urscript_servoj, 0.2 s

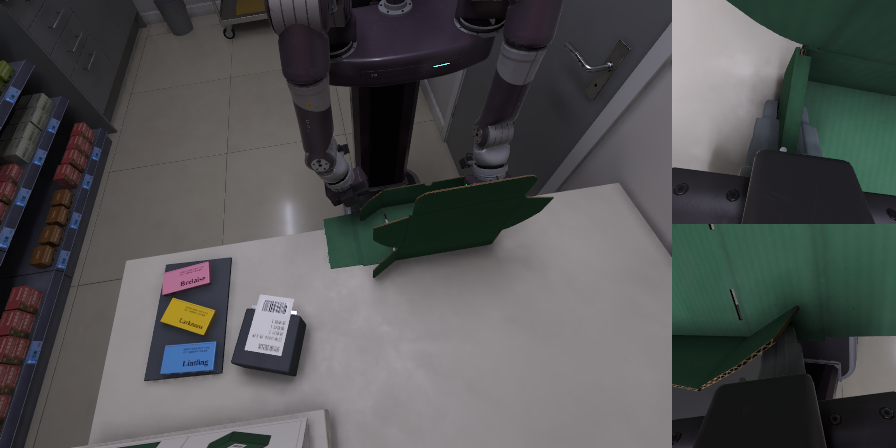R joints 11 54 8 117 -93 -22 82, 400 -171 886, 8 37 -93, 1 -93 -37, 0. L joints -14 39 41 93 19 -24 -5, 501 112 886, 52 1 -85, 1 -100 0, 13. Torso joints 800. Base. Camera 852 -238 1605, -50 -1 -87, 13 99 -9
servoj([0.1927, 0.9393, 0.1336, 2.0366, -1.6190, -0.3841, 1.4352]) # right
rq_move(255) # right
servoj([-0.2368, 0.6858, 0.7077, 1.6146, 0.3258, -0.4210, -0.0866]) # left
rq_move(219) # left
set_torso([0.800])
set_base([0.000, 0.000, 0.0000])

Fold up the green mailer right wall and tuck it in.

servoj([0.1127, 1.0177, 0.0143, 1.9783, -1.8313, -0.3956, 1.7405]) # right
servoj([-0.2379, 0.7090, 0.7381, 1.5968, 0.2907, -0.4903, -0.0615]) # left
rq_move(244) # left
set_base([0.000, 0.000, 0.0002])
